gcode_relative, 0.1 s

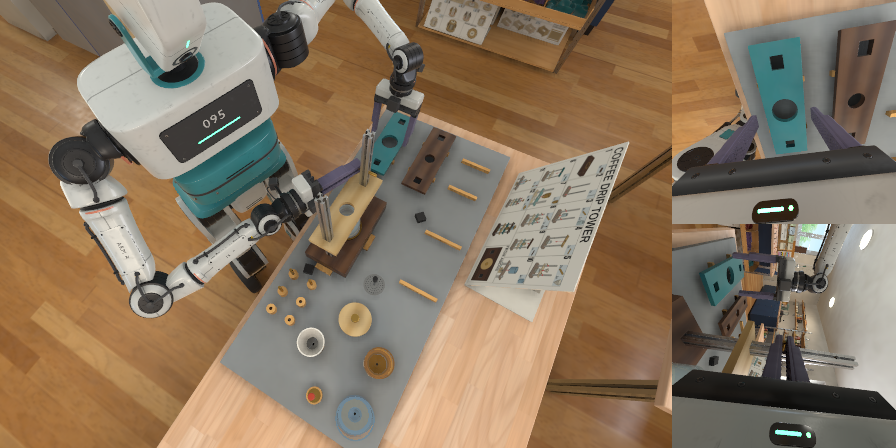R 305 230 231, 11 99 -1, 0 0 100, 8. L 210 456 73, 6 -16 -99, 94 34 0, 98. Base. Camera 668 -91 970, -34 23 -91, 64 77 -5

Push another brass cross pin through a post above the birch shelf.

T1 G91 G1 X-0.3 Y0.5 Z-0.2 A0.0 B0.0 C0.0 S25.6
